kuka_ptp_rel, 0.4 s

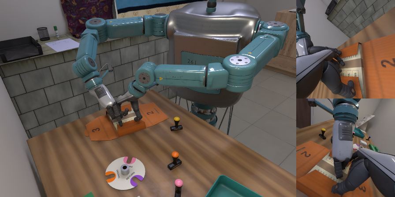R joints 103 54 -104 92 123 -48 -30, 528 -204 857, -23 15 -96, 56 83 0, 58, tips 17 -2 124, 15 97 125, 6 44 74. L joints 94 -6 -91 69 80 -55 -12, 508 -163 842, 14 12 -98, -8 99 10, 35, tips 15 -12 112, 16 -80 113, 6 -43 74. Torso joints 213. Base. Camera 1013 247 1339, -72 -45 -53, -51 86 -3

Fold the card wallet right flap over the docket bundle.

R: PTP_REL {A1 -0.68, A2 -0.05, A3 0.04, A4 -0.17, A5 -0.14, A6 0.42, A7 -0.39}
R: GRIP(57.4)
R: SET_thumb({thumb_x -1.1, thumb_y -0.6, thumb_z 0.9})
L: PTP_REL {A1 0.67, A2 3.59, A3 1.28, A4 5.73, A5 -1.57, A6 1.39, A7 3.80}
L: GRIP(36.1)
L: SET_index({index_x -0.7, index_y -1.1, index_z -1.7})
